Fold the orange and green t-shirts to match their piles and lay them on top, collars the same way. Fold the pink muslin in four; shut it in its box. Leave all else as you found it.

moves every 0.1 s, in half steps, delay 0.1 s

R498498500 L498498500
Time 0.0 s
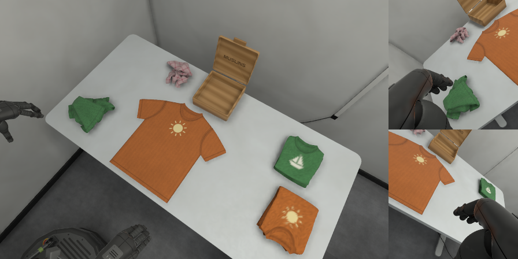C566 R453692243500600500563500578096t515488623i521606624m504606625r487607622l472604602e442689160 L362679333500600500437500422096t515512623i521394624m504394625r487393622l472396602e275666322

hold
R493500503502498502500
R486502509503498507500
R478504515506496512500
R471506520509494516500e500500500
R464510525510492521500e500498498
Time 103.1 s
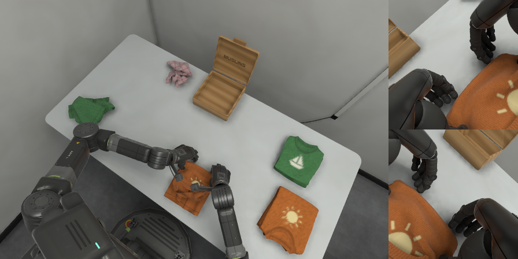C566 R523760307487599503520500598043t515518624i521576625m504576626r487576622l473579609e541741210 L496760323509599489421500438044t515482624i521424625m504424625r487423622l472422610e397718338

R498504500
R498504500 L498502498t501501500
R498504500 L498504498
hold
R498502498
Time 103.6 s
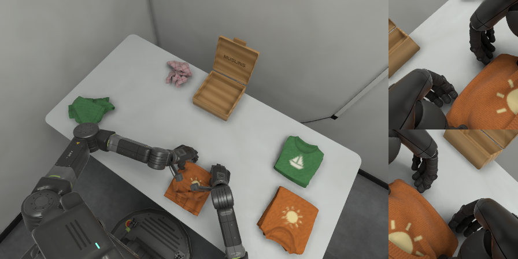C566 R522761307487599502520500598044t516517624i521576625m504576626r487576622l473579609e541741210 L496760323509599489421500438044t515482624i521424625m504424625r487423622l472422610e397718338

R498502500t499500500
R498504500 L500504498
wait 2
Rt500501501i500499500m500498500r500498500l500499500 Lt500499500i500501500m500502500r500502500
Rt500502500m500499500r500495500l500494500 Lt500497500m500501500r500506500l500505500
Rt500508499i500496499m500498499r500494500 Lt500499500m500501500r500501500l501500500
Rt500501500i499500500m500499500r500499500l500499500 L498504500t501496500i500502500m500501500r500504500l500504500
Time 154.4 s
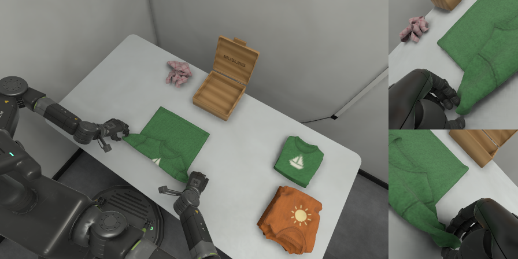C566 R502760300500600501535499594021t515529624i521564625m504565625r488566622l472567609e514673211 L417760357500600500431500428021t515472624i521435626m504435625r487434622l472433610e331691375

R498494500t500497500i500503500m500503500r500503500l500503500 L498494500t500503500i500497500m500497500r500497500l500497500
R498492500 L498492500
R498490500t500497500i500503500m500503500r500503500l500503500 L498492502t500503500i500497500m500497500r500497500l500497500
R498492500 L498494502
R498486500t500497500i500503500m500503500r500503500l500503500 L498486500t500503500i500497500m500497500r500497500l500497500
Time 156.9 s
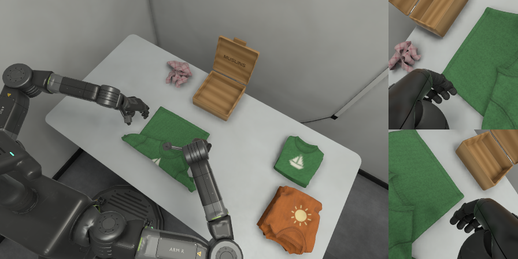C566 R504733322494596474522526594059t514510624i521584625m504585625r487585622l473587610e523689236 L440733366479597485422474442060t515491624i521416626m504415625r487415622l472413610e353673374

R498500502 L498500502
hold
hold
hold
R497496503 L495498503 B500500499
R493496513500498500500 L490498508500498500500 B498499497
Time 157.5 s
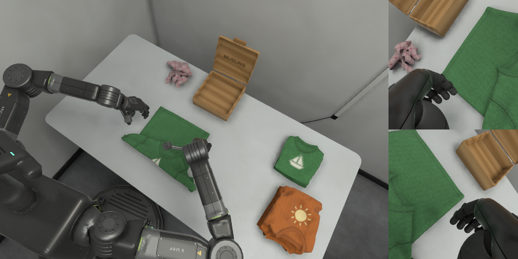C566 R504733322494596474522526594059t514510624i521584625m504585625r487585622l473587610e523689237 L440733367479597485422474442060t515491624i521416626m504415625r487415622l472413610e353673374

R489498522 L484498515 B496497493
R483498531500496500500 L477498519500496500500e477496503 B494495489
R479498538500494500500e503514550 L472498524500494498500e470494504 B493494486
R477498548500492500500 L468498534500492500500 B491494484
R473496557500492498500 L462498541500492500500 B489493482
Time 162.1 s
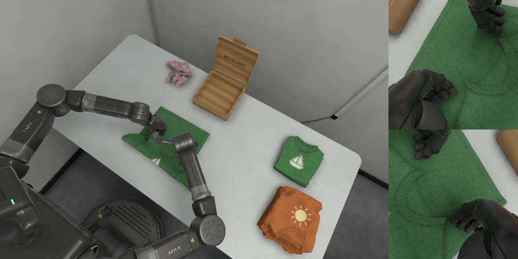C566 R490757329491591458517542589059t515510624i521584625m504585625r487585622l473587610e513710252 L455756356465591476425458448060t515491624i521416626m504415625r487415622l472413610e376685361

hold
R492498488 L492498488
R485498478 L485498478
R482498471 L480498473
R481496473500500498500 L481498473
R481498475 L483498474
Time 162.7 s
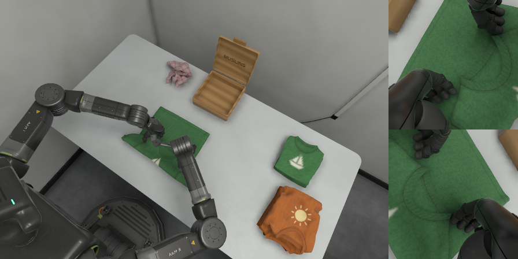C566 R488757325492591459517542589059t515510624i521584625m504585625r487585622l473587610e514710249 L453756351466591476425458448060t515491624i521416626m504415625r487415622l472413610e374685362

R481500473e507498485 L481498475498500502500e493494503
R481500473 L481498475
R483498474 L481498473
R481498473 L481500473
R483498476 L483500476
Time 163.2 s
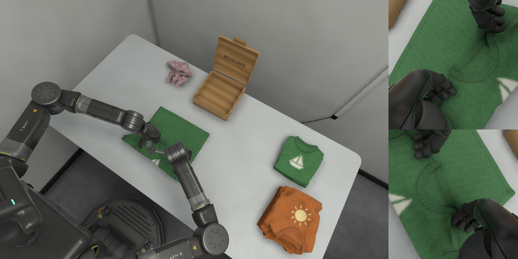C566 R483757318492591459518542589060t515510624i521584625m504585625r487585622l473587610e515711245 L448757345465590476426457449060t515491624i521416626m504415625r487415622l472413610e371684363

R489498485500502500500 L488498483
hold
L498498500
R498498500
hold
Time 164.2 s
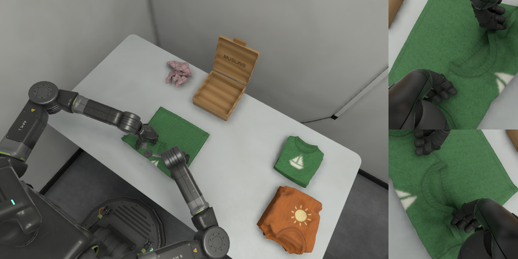C566 R482757316492591459518542589060t515510624i521584625m504585625r487585622l473587610e516711243 L446755346464591478422458454060t515491624i521416626m504415625r487415622l472413610e369683363

L505492532502512500500
L513498534
L517500533
L517502533e515500495
L512506521
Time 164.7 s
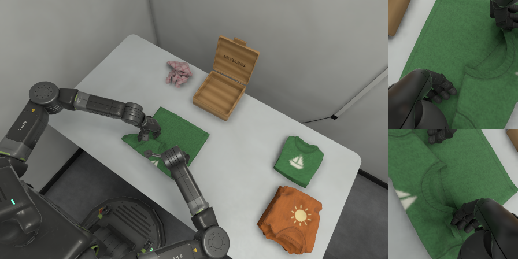C566 R482757316492591459518542589060t515510624i521584625m504585625r487585622l473587610e516711243 L450755355462591480420457458060t515491624i521416626m504415625r487415622l472413610e371684363

L504508509
L498510500
L497512497
L494508490
L488502483
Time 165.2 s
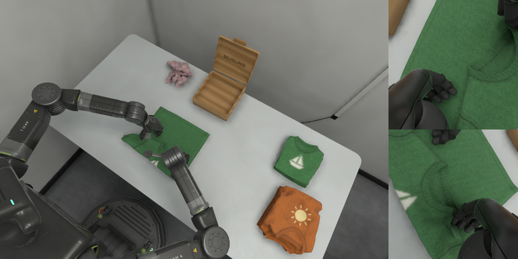C566 R482757316492591459518542589060t515510624i521584625m504585625r487585622l473587610e516711243 L450758356463591480420458458060t515491624i521416626m504415625r487415622l472413610e372685363

L485498478
L483498476
L485498476
L485498476i499500499
L485498476
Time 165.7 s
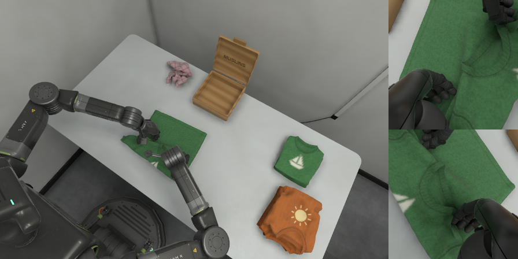C566 R482757316492591459518542589060t515510624i521584625m504585625r487585622l473587610e516711243 L446758350463591481420458457060t515491624i521416625m504415625r487415622l472413610e369685363

L483498476
L483498476
L485498476i500500501
L489498483
Le500494500
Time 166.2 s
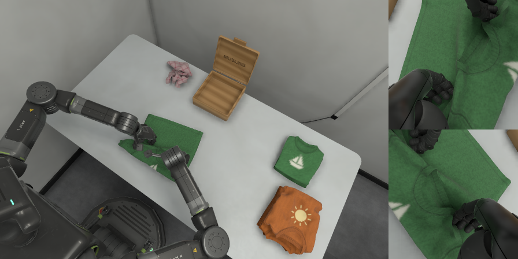C566 R482757316492591459518542589060t515510624i521584625m504585625r487585622l473587610e516711243 L443758344463591481420458457061t515491624i520415625m504415625r487415622l472413610e367685364

Li501501500
hold
hold
hold
R502486502 L503486505
R506474508 L506474508
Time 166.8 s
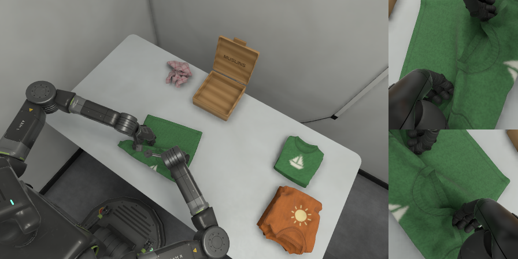C566 R482756316492591459518542589060t515510624i521584625m504585625r487585622l473587610e516710244 L443757345462591481420458458060t515491624i521416626m504415625r487415622l472413610e367684364

R508466512 L508466510
R509466514502500500500t500502500i500497500m500497500r500497500l500498500 L505466515500500498500t500497500i500502500m500503500r500502500l500501500
R529464527511500496500t501505500m500499500l500496500 L495464538505500489500t500495500m500501500r500506500l500506500
R550460542522500495500t500503500m500498500r500498500l500499500 L486460562511500480500t500498500m500502500r500502500l500501500
R558460550528502494500t500503500i500498500r500497500l500497500 L479458575514502474500t500497500i500502500r500505500l500504499
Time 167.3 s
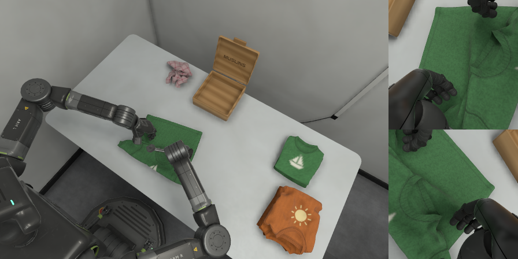C566 R488748323493594466519535592054t515513624i521582625m504583625r488582622l473584610e517707245 L444749353469594484417465456055t515488624i521418626m504417625r487419622l472417610e361680365

R562460553530502495500t501509499i500495500m500497499r500495500l500496500 L476458579514502473500t501489499i500506499m500504499l500504499e425488505
R562460553530502493500t500503500m500495500l500497500 L476460579513502472500t500496500i500505500m500505500l500503499e426492502
R562460553530502493500t500504500i500495500m500495500r500495500l500497499 L478458579513500472500t500496500i500505500m500505500r500504500l500504500e429496498
R560462551530502495500i500496500m500496500l500497500 L478458577514500473500i500503500m500504500
R557464548528502494500i500499500m500499500l500497500 L480462571514502474500i500501500m500499500
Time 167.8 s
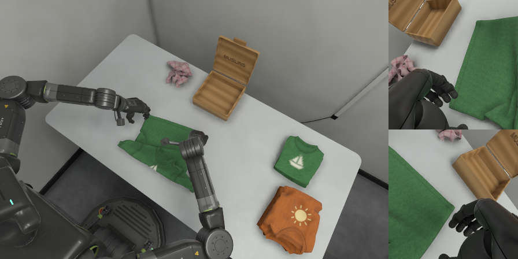C566 R505738338498600492522509597043t515518624i521576625m504577625r488576622l473579609e518704243 L439738374493600496411492455043t515482624i521424625m504423625r487424622l472422609e342678365

R536476529519502496500t500508499i500496500m500498500 L486476544510502484500t500492499i500504500m500501500
R512488511t500501500i500499500 L494490515503500495500t499500500i499500500m500500501
Rt500503500i500498500 Lt500494499i500503500m500503500
Rt500496501i500501500m500499500 Lt500503500i500499500
Rm500499500
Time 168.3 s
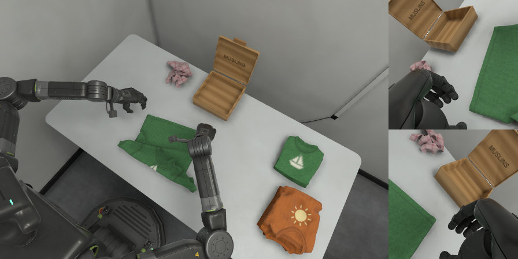C566 R510735342500600500523500597037t515522624i521573625m504575625r488576622l473577609e518704243 L438735380500600500411500455036t515477624i521427625m504425625r487425622l472423609e337679364

Lt500504501
Rt500499500
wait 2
R495514511 L505512497500488500500
R491528523500498500500 L511528496500474500500
R489536528500496500500 L515536497500468500500
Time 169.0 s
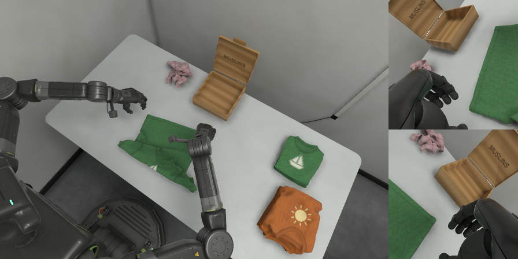C566 R509737344500600500523500597040t515519624i521574625m504575625r488575622l473577609e517706245 L439737380500600500413500450041t515481625i521426625m504425625r487425622l472423609e339680365

R489532530 L515532499500468498500
R487532528500498498500 L513532499500468500500
R487534528500496498500t500499500i500501500m500501500e488510526 L513532497502468500500i500499500l500499500
R489534528e488508524 L513532497502468500500e538514503
R489534528502498500500 L515534499500468500500
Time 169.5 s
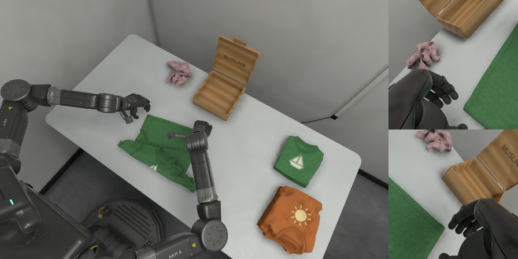C566 R507747352500600499519501598041t515519624i521575625m504575625r488575622l473577609e514709252 L442747380500600500431500427041t515481625i521425625m504425625r487425622l472423609e348685365

R487532528502498500500 L515532499500468500500
R490532524500498500500 L511532496500472500500
R492526517 L507526497502482500500
R497522505 L502522498
R498518500 L500518498
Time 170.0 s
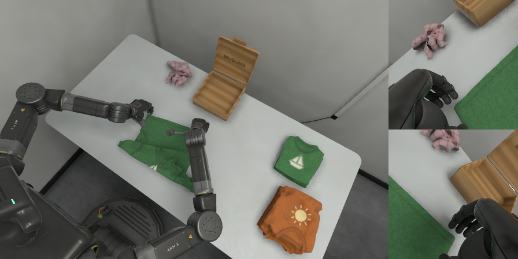C566 R504755358500600499518501598042t515518624i521575625m504575625r488575622l473577609e510712256 L445755380500600500450500414041t515481625i521425625m504425625r487425622l472422609e355690365

R498518498 L498518498
R498520498 L498518500
R500518498 L498518500
hold
R498502498 L498502498
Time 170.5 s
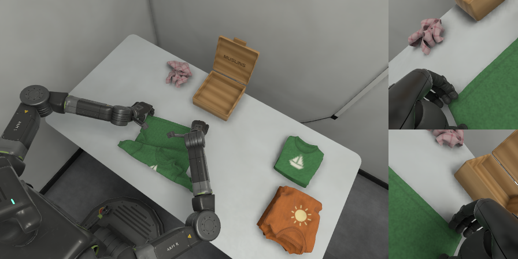C566 R505761358500600500518500598042t515518624i521575625m504575625r488575622l473577609e509714256 L445761380500600500450500414041t515481625i521425625m504425625r487425622l472422609e355693365

R498498498
hold
hold
R498498500 L498500500
R498502500 L498502500
R498504500 L498504498
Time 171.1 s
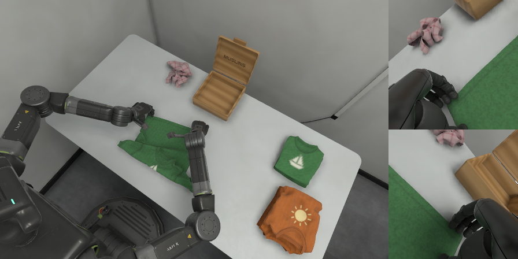C566 R504761358500600500518500598042t515518624i521575625m504575625r488575622l473577609e509714256 L445761380500600500450500414041t515481625i521425625m504425625r487425622l472422609e355693365

R498506498 L500504498
R498504498 L500504498
R500504498 L500504500
R500506498 L498506498
Lm500499501
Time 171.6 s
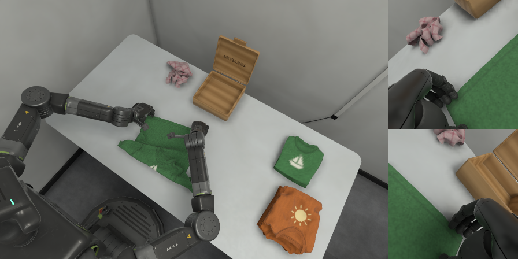C566 R505762358500600500518500598042t515518624i521575625m504575625r488575622l473577609e509715256 L445762380500600500450501414041t515481625i521425625m504426625r487425622l472422609e356694364

R498508498
Rm500500501 Lt500501500
Ri500500501
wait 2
Ri500501500 Lm499498501
Li500500501
Rt500503500i500499500m500498500r500498500l500499500 Lt500498500i500502501m500501501r500502500l500502500
R498506498t500505500i500496500r500493500l500493500 Lt501495499i500502500m500501500r500506500l500506500
Rt501509498i500494499 Lt501489498i500505499m500503499l500507500
Rt501512498i500492499m500497499r500494500l500494500 Lt501488498i500506499m500504499r500505500
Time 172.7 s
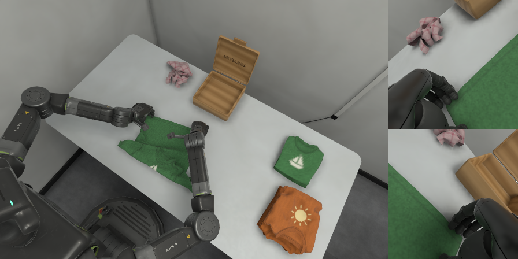C566 R504762358500600501518499598038t515520624i521573626m504573625r488571622l473573610e509715256 L446762380501600501450501414038t515479624i521426626m504427625r487428622l472426609e356694364

Rt501511498i500493499m500496499r500496500l500496500 L498504498t501490499i500506499
Rt500509498i500494499 Lt501489498i500507499m500504500r500502500l500502500
Rt500508498i500494499m500496500r500497500l500497500 L497504497t501490498i500507499m500505500r500503500l500503500
Rt500508498i500494499m500496500r500497500l500497500 Lt500492498i500506499m500505500r500504500l500504500
Rt500504500 Lt500497500r500504500l500504500
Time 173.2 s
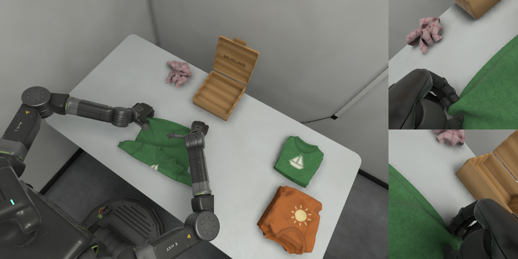C566 R504762358500600500518500598015t516535621i521563624m504568624r488565622l473568610e509715256 L446762380501600501450501414013t517462621i521435624m504433624r487433622l472431609e356694364

R501506496t500500501i500499500r500497500l500497500 L498504498t499502501i500501500r500504500l500504500
Rt500496502i500500501m500499501r500497500l500497500 L498506498t499505502r500503500l500504500
Rt500495502i500501501r500497500l500497500 Lt499506502i500499501m500500501r500503500
Rt500495501l500497500 Lt499505501i500498501
Rt500496501i500501501r500498500 Lt500504501l500501500
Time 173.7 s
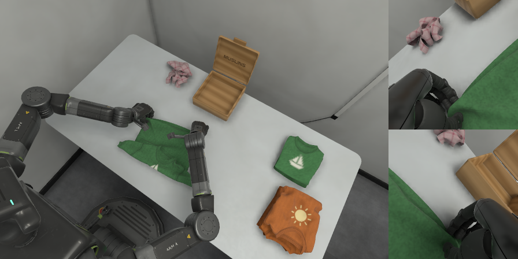C566 R504762358500600501518499598013t516534623i521561624m504564624r488561622l473563610e509715256 L446762380501600501450501414013t516465623i521437624m504436624r487439622l472437609e356694364

Rm500500501r500498500 Lt500503501i500498501
Rt500497501i500502501r500501500l500501500 Lt500503501m500499501r500499500l500499500
Rt499497501i500503501r500505500l500505500 Lt500503501m500500501r500496500l500496500
Rt500501500i500501500r500499500l500499500 Lt500500501m500499501r500500499l501500500
Rt500506499i500498500m500499500 Lt500495499i500501500m500500501r500501500
Rt500505499 Lt501492498i500502500m500501500r500503500l500503500
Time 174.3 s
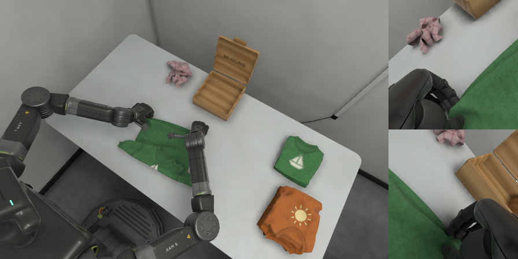C566 R504762358500600501518499598015t516532623i521561624m504564625r488561622l472563610e509715256 L446762380501600501450501414015t515467624i521437624m504437624r487438621l472436609e356694364

Rt500505499 L498506498t501491497i500503499m500502499l500502500
Rt501509497i500495498m500497499r500499500l500499500 Lt501489496i500506498m500503499
R499506496t501513496i500493498m500496499 Lt501489496i500506498m500503499r500501500l500501500
Rt502519492i499490496m500495498 Lt502482492i500510497m500505499
Rt502518492i499489497m500495499r500499500l500499500 Lt502481491i499510497
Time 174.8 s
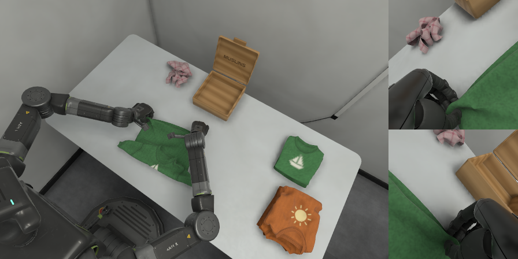C566 R505762358500600500518500598002t516542621i521557624m504560623r488558622l472560610e509715256 L446762380501600501450501414002t516457621i521441623m504440623r487440622l473439609e356694364

Rt502520491i499488496m500495499r500498500l500498500 Lt502481491i499511497m500505499r500501500l500501500
Rt503520490i500487495 Lt502480490i499512496m501505498r500502500
Rt503521490i500485495m500495499r500498500l500498500 Li500513496m501506498l500502500
R498508498t503522489i499485494m500494498r500498500l500498500 L496506499t502479489i500514495r500502500l500502500
R498508498r500498500l500498500
Rt502523489i498484494m501494498r500498500l500498500 L498506498m500506498l500501500
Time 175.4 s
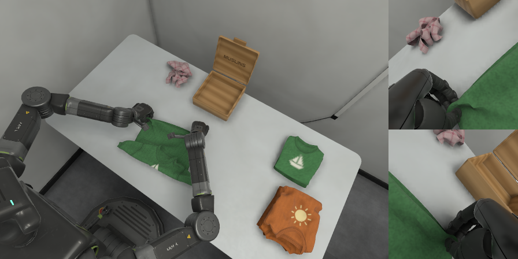C566 R505762358500600501518499598000t516543621i521557625m504557624r488555622l472557610e509715256 L446762380501600501450501414000t517456621i521441624m505441623r487443622l472441609e356694364

R500506498 Lr500501500
Rr500499500l500499500
Rt503524488i500483493m500494497r500498500l500498500
Lm500506498
Rm500493497 Ll500501500
Rt503524488
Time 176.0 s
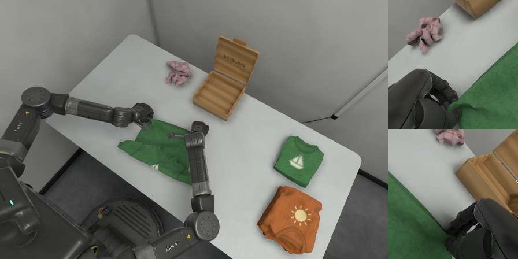C566 R505762358500600500518500598000t516543622i522556625m504555624r488552622l472554610e509715256 L446762380501600501450501414000t517456621i521441624m504441624r487444622l472442609e356694364

Ri498482493 Lt502478489
R498504498 L498504498498500502500i499514495
R498498498 L498498498
R500494498t503525488r500499500l500499500 L498492498m500507498
R500488498 L498488498498500502500i499515495r500501500
R499476496i500481492 L498476498
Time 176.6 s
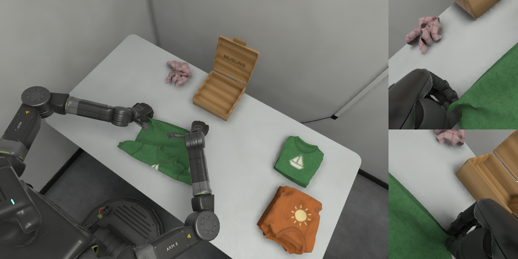C566 R505761358500600500518500598000t515544622i520557626m504555624r488551622l472553610e509715256 L446761380500600499450499414000t517456621i521441624m504442624r487444622l472442609e356693365

R497462493t503525487m500494498r500499500 L497462495t502477488m501507497l500501500
R495452493t503525487l501499500 L495454493i499515494r500501500
R497450493m501493497 L495450493m501507497
R497450493t502524487r500499500 L497450493e498472502
R497452493m501493497 L499452494e500472502
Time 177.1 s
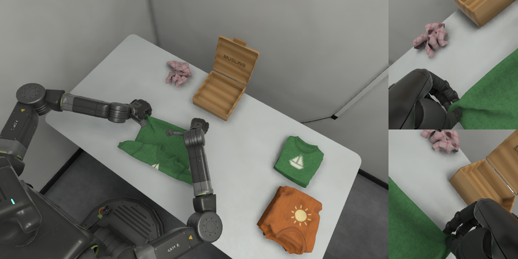C566 R504751357500600500518500598000t517546622i526555626m504554624r488550622l473552610e511711255 L445750379500600499450499414000t517457622i522441625m504442624r487446622l472443609e354688365

R495450493500498500500 L497452493e500474502
R495454493l500499500 L497452493
R497462495 L497462495
R499478496 L498480498
hold
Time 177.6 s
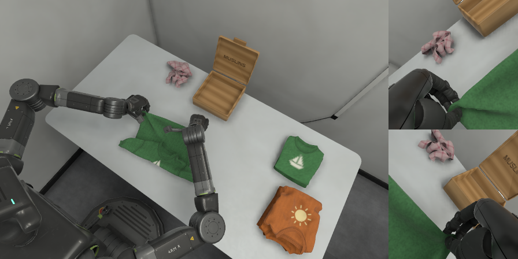C566 R503741356500600500517500599000t517546622i526555626m504554624r488550622l473551610e513707255 L445741378500600499450499414000t517457622i522441625m504442624r487446622l472443609e353683366

hold
hold
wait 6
R498472483502504498500 L502472490502504498500
R495446466502510498500 L504444481504510499500
R494430455504512499500 L506430475505512497500
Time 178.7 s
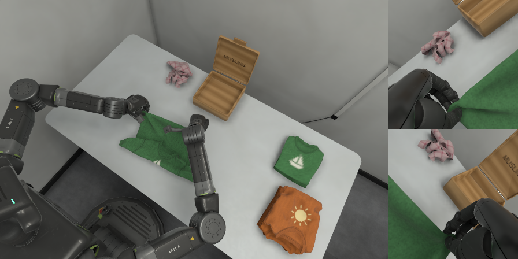C566 R504737354501600501519499598000t517546622i526555626m504554624r488550622l473551610e514705253 L445738377500600500448500415000t517457622i522441625m504442624r487446622l472443609e353681366

R492434455504510499500e518472473 L506434475503512497500e498468500
R493436457502510498500 L507434477503510497500
R495436460502510500500 L507434479502510498500
R495436460502510500500 L507436477502512498500
R493432457502510498500 L507432477503512497500
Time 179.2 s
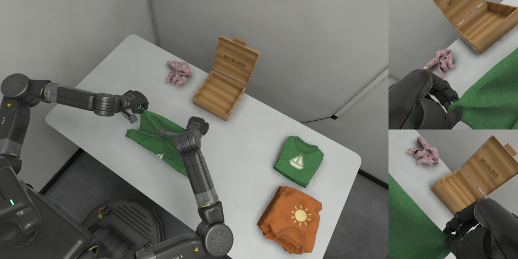C566 R502721343501600504529496596000t517546622i526555626m504554624r488550622l473551610e519699246 L447721371502600503440504420000t517457622i522441625m504442624r487446622l472443609e352673365

R491432457504510499500 L505432477505512497500
R493434457504510499500 L505434477505510497500e503464495
R493434457502510498500 L505434477503510497500
R493432457502510498500 L503434476502510498500
R485434460 L493434470502508498500
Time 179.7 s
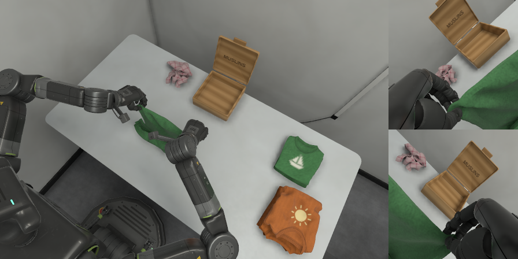C566 R501704332503600507538492592000t517546622i526555626m504554624r488550622l473551610e521692242 L449704365506600506432508427000t517457622i522441625m504442624r487446622l472443609e353665364

R476436460502502500500 L480436463502504498500
R471436458 L471436458
R471436458500500498500e502462498 L471436458500500498500
R472436461500500498500 L472436459
R472436461502500498500 L472438459502500498500
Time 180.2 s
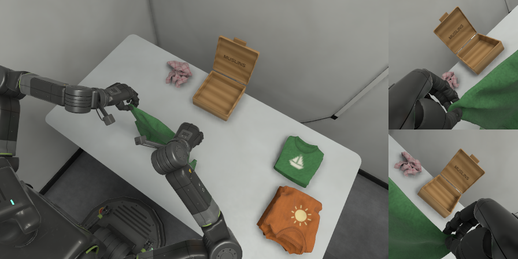C566 R495687322504599509539490591000t517546622i526555626m504554624r488550622l473551610e522683241 L444687356507599507430510429000t517457622i522441625m504442624r487446622l472443609e350657362

R472438461e502450490 L472438461e491462488
R471436458e503432478 L472436459e489460485
R471436458502500500500e501428469 L471436458500500498500
R472436459e496432470 L471438458
R472436459502500498500e493428468 L472436459502500498500
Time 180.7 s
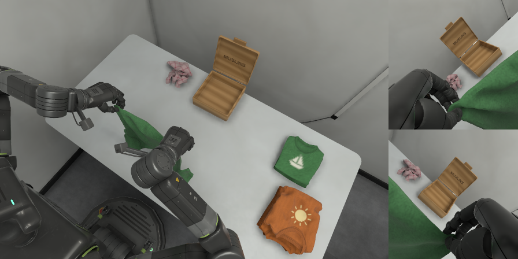C566 R488671311505599511539488591000t517546622i526555626m504554624r488550622l473551610e522667235 L437671345509599509431512429000t517457622i522441625m504442624r487446622l472443609e347647358

R472438459e490436473 L472438459e500480492
R471436458e487440475 L472438459e498466481
R474440463e486442472 L474440463500500500500
R483460476502500500500 L483460476
R492484490
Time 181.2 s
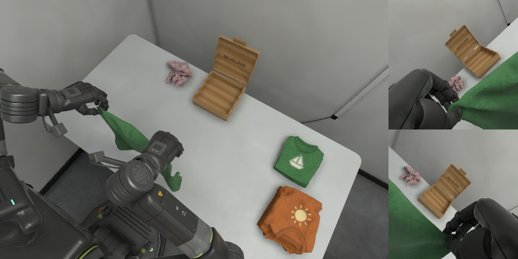C566 R481656302506599512539487591000t517546622i526555626m504554624r488550622l473551610e519652228 L430656335510599510431514429000t517457622i522441625m504442624r487446622l472443609e346638353

L500500500500500500500
hold
hold
hold
hold
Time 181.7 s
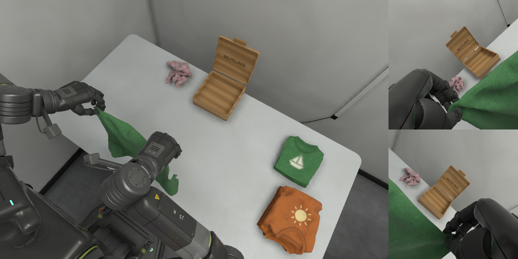C566 R481655301505599513539486591000t517546622i526555626m504554624r488550622l473551610e519653228 L430655335509599510431514429000t517457622i522441625m504442624r487446622l472443609e346638353

R495496497 L495496497
hold
hold
hold
R498498498 L498498500
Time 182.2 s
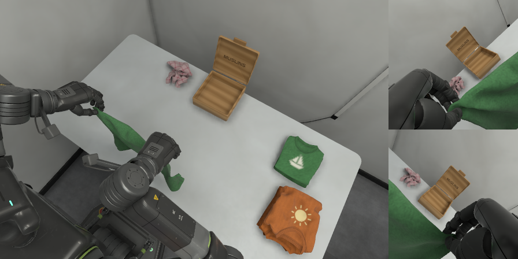C566 R481655301505599513539486591000t517546622i526555626m504554624r488550622l473551610e519652229 L430655335510599510431514429000t517457622i522441625m504442624r487446622l472443609e346638353

hold
hold
hold
hold
hold
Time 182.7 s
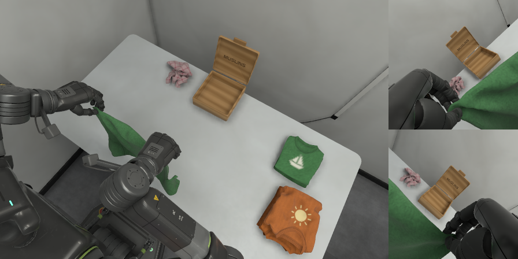C566 R481655301505599513539486591000t517546622i526555626m504554624r488550622l473551610e519652228 L430655335510599510431514429000t517457622i522441625m504442624r487446622l472443609e346638353

hold
hold
hold
hold
hold
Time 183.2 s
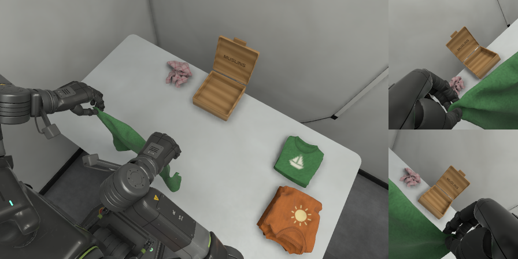C566 R481655301505599513539486591000t517546622i526555626m504554624r488550622l473551610e519652228 L430655335510599510431514429000t517457622i522441625m504442624r487446622l472443609e346638353

hold
R484506480496500501500e496490489 L484506480497500503500
R472514459491500502500e494482474 L472514461492500506500
R466516449489500504500e495482470 L466518451492500508500
R465516449488500506500e495486478 L466518451492500508500
